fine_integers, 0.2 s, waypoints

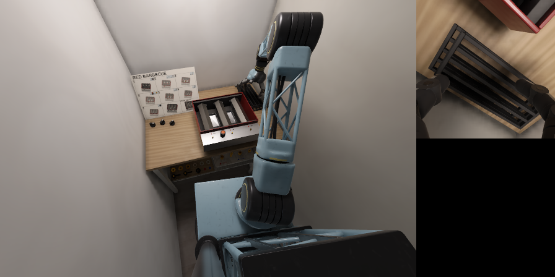R 814 -240 106, -1 0 -100, 74 67 -1, 97, tips 0 -66 176, 30 124 157, 0 55 178, -30 123 159. Base. Camera 9 194 795, 53 -7 -84, -13 -99 0
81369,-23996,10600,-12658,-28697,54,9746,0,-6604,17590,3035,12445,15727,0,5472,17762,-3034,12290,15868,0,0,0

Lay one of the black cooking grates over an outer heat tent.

81666,-24136,11282,-11775,-29070,57,7966,0,-5704,17590,3034,12486,15705,0,4372,17362,-3034,12451,15766,-4,-1,3
